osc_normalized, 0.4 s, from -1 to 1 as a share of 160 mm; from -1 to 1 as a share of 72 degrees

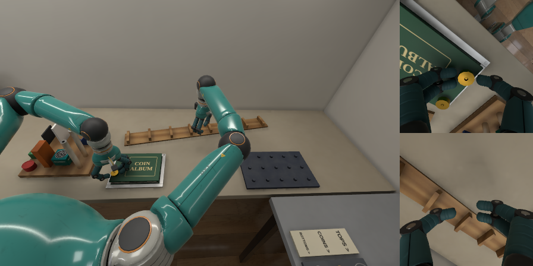R 639 -289 75, 1 0 -100, -92 40 -1, 33, tips 0 -26 129, 12 24 131, -12 25 131. L 351 12 36, -1 0 -100, -72 69 1, 31, tips 0 25 129, 12 -23 130, -12 -23 131. Base. Camera -2 -337 651, 73 7 -68, 15 -99 6

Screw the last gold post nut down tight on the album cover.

[0.000, 0.000, 0.000, 0.000, 0.000, 0.000, 0.48, 0.000, 0.000, 0.000, 0.000, 0.000, 0.000, 0.000, 0.000, 0.000, 0.002, 0.000, 0.001, 0.007, 0.003, 0.655, 0.50, 0.000, 0.000, 0.000, 0.000, 0.000, 0.000, 0.000, 0.000, 0.000, 0.000, 0.000, 0.000]
